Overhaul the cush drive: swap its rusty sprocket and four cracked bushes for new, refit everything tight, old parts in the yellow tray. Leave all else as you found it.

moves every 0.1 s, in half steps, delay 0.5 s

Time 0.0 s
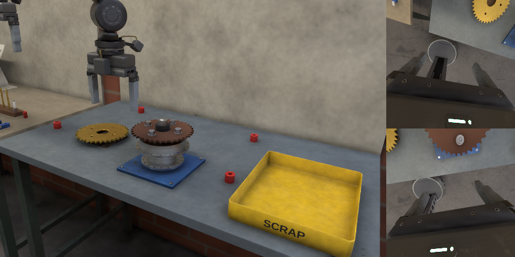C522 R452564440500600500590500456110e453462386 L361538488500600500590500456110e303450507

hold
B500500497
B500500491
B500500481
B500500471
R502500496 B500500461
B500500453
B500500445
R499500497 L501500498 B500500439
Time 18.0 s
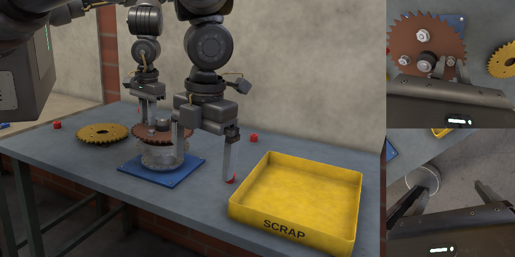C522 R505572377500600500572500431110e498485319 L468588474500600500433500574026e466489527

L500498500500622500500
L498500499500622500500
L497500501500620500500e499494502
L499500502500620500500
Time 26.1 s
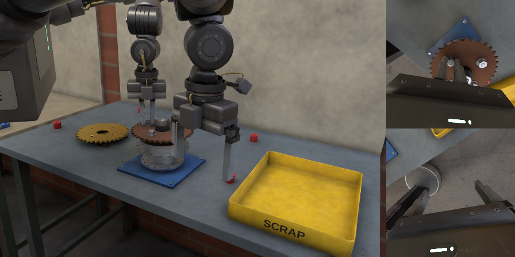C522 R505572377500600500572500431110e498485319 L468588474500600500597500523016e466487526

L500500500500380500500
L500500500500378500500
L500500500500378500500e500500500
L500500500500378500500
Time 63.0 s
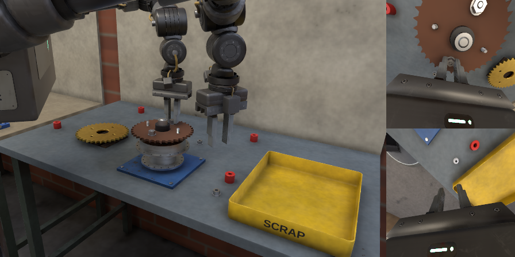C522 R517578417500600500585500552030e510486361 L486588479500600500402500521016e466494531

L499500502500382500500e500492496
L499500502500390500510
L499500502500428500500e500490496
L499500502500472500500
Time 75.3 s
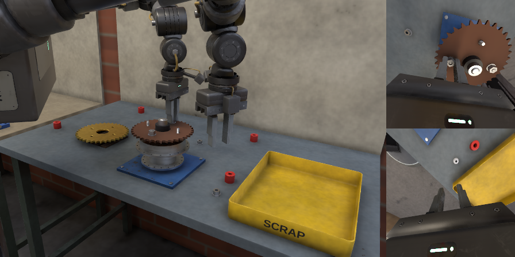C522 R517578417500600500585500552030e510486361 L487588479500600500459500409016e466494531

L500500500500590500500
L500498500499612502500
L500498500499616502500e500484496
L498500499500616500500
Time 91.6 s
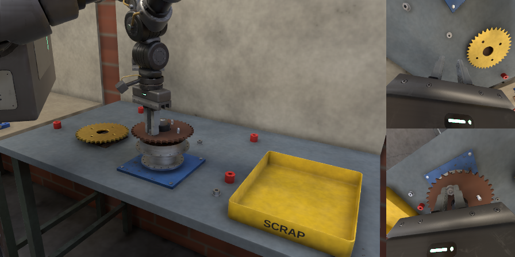C522 R473588456500600500420500560016e495481412 L462578528500600500401500485030e426486570

R499500502499380502500e503504499
R499500502499380502500
R499500502500380500500e500500500
R499500502500378500500
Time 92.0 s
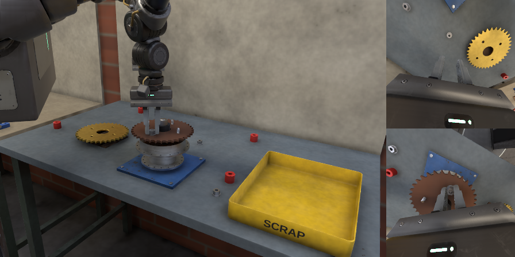C522 R473588456500600500403500478016e493478413 L462578528500600500401500485030e426486570

R499500502500378500500
R499500502500386500510
R500500500500430500500
R500500500500472500500
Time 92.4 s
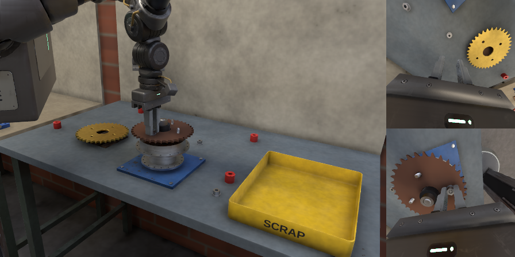C522 R474588456500600500454500411016e493478413 L462578528500600500401500485030e426486570

hold
R500498500500508500500
R500498500500550500500
R500500500500594500500
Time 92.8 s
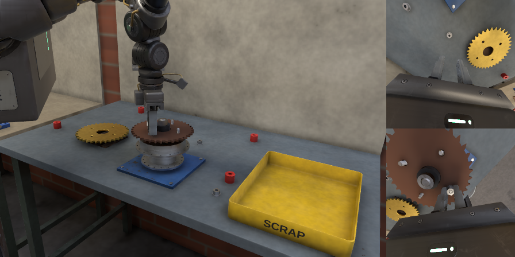C522 R473588456500600500537500407018e491476414 L462578528500600500401500485030e426486570

R501502498500616500500
R501500498500620500500
R501500498500620500500
R500500500500622500500
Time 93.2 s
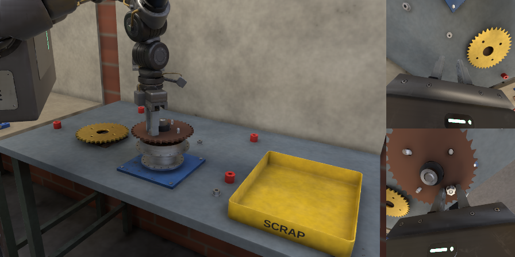C522 R473588456500600500547500412026e491475414 L462578528500600500401500485030e426486570

R498500499500620500500
R500500500500620500500e509516495
R500500500500620500500
R500500500501620498500
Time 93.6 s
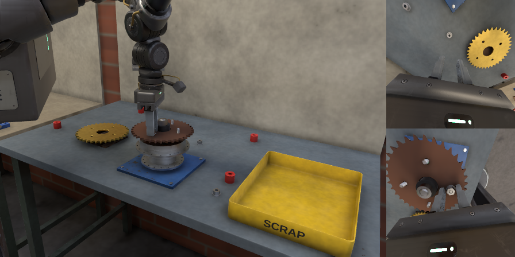C522 R473588456500600500474500403026e494480412 L462578528500600500401500485030e426486570

R498500499501620498500
R500500500500620500500
R500500500500620500500
R500500500500620500500e506516496
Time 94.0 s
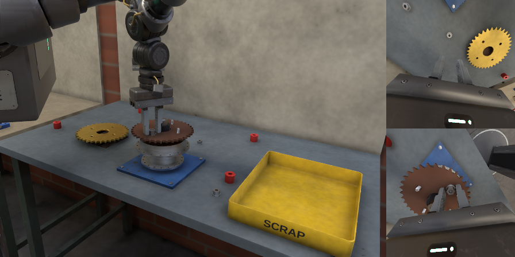C522 R473588456500600500409500459026e497484411 L462578528500600500401500485030e426486570

R498500499500622500500
R500500500500620500500
R500500500500620500500
R500500500500622500500e500498500
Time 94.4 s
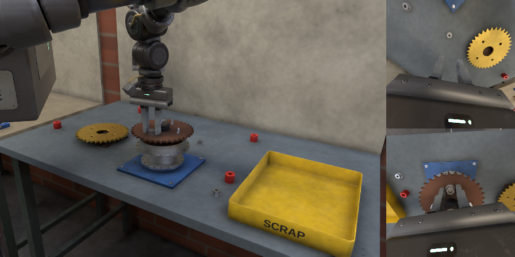C522 R473588456500600500410500543026e499489409 L462578528500600500401500485030e426486570

R501500498500620500500e493488506
R498500499500620500500
R498500499500620500500e499500502
R500500500500622500500e496494505
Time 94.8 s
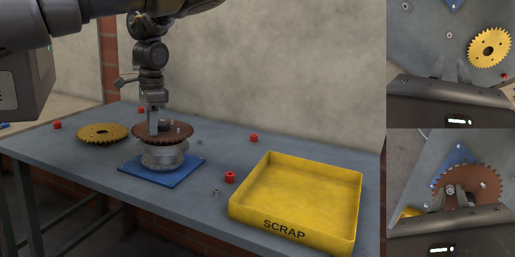C522 R473588456500600500475500597026e501493408 L462578528500600500401500485030e426486570

R503498499500620500500
R500500500500612500474
R500500500500572500500
hold
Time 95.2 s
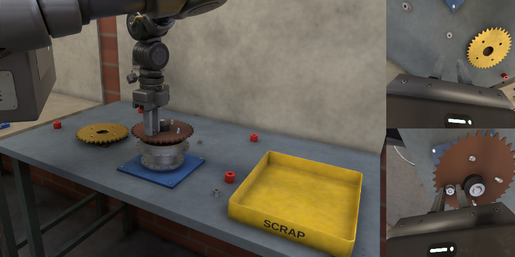C522 R473588456500600500558500582026e501494408 L462578528500600500401500485030e426486570

R500500500500504500500
hold
hold
hold
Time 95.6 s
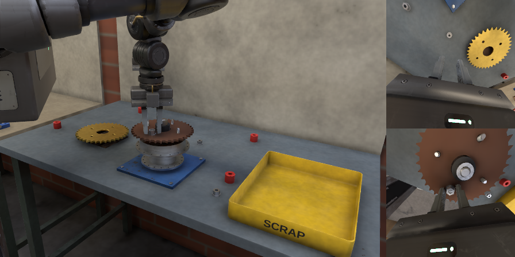C522 R474588456500600500599500510026e501495408 L462578528500600500401500485030e426486570

hold
R500500500500452500500
R500500500500404500500e494478504
R500500500500380500500
R500500500500380500500
R500500500500378500500
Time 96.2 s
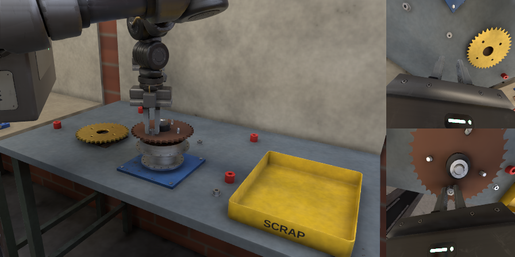C522 R473588456500600500600500498016e502496408 L462578528500600500401500485030e426486570

R502500501500380500500e488472508
R502500501500380500500
R502500501500380500500
R502500501500378500500
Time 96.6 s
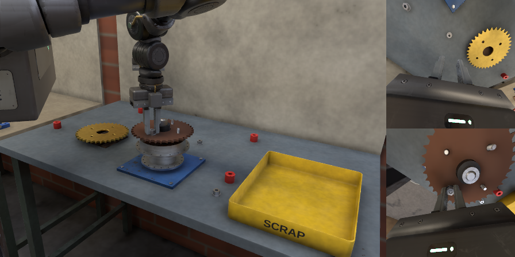C522 R473588456500600500587500550016e501493409 L462578528500600500401500485030e426486570

R502500501500378500500
R501500503500380500500e488476508
R501500503500380500500
R501500503500378500500
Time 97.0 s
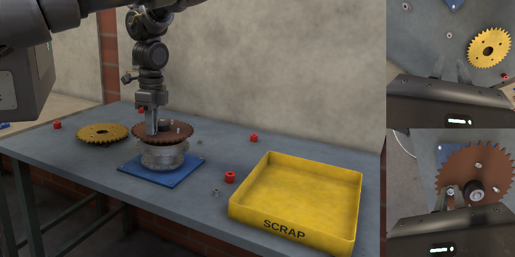C522 R473588456500600500518500598016e499488410 L462578527500600500401500485030e426486570

R501500503500378500500e485476509
R501500503500380500500
R500500504500380500500
R500500504500378500500
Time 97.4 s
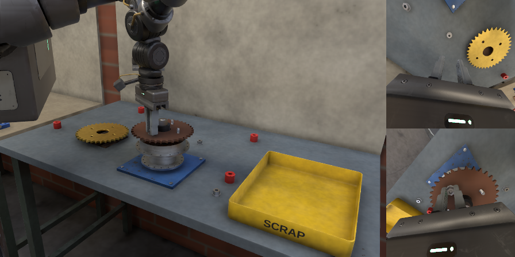C522 R473588456500600500436500577016e497484411 L462578527500600500401500485030e426486570

R500500504500378500500e497496503
R498500504500380500500
R498500504500378500500e503504497
R498500504499378502500
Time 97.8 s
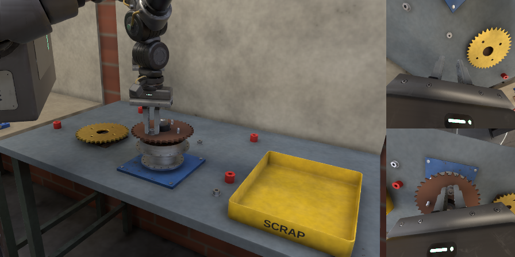C522 R473588456500600500400500501016e494479413 L462578527500600500401500485030e426486570

R499500502499378502500
R499500502500380500500
R499500502500388500510
R499500502500428500500
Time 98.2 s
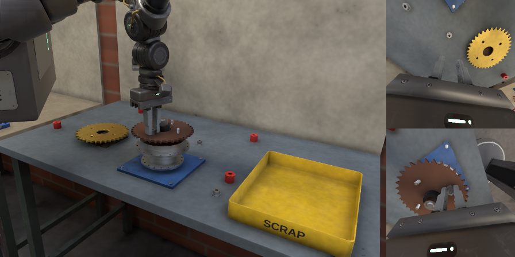C522 R474588456500600500435500424016e493477413 L462578528500600500401500485030e426486570

R500500500500472500500
hold
R501498498500508500500
R500498500500548500500
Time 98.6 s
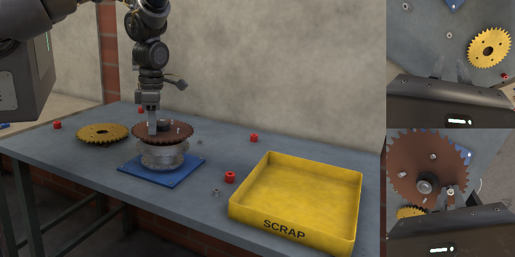C522 R474588456500600500517500401016e491476414 L462578528500600500401500485030e426486570

R498500499500592500500
R500500500500616500500
R500502500500622500500
R500500500500622500500e514518493
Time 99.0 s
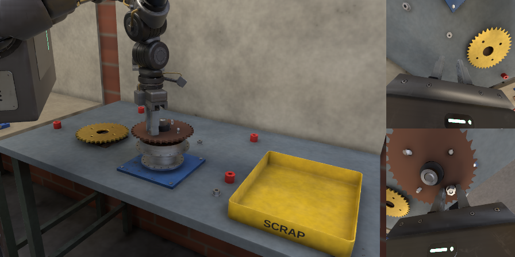C522 R474588456500600500548500412026e490474415 L462578528500600500401500485030e426486570

R498500499500620500500
R500500500501620498500
R500500500501620498500
R500500500500622500500
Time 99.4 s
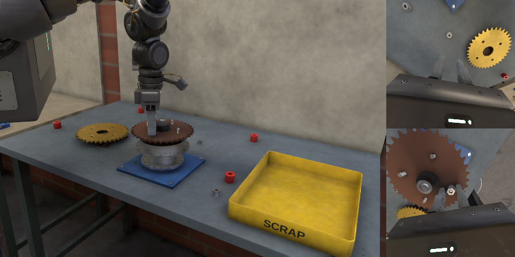C522 R473588456500600500495500400026e493477413 L462578528500600500401500485030e426486570

R500500500500622500500e510518493
R500500500500622500500
R498500499501620498500
R498500499501618498500
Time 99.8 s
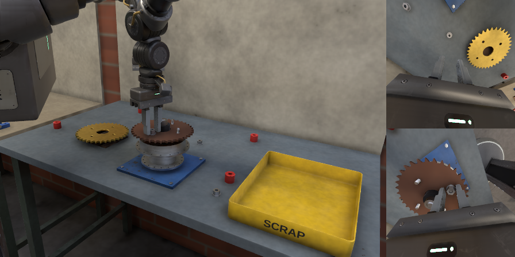C522 R473588456500600500420500439026e496482412 L462578528500600500401500485030e426486570

R500500500500622500500e509520495
R500500500500620500500
R501500498500620500500
R500500500500620500500
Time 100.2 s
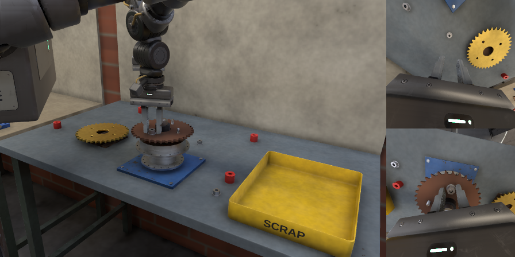C522 R474588456500600500403500523026e498486410 L462578528500600500401500485030e426486570

R500500500500620500500e506516496
R498500499500620500500e496496505
R500500500500620500500e497492503
R500500500500622500500
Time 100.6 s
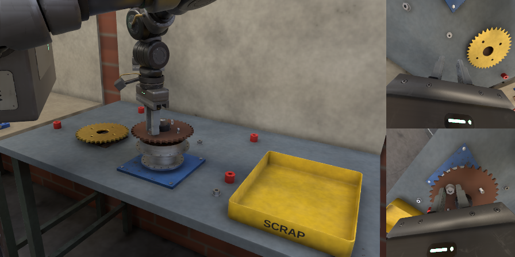C522 R473588456500600500455500589026e500491409 L462578528500600500401500485030e426486570

R500500500500622500500e500500500
R501500498500620500500e497492503
R500500500500612500474
R497500501500574500500
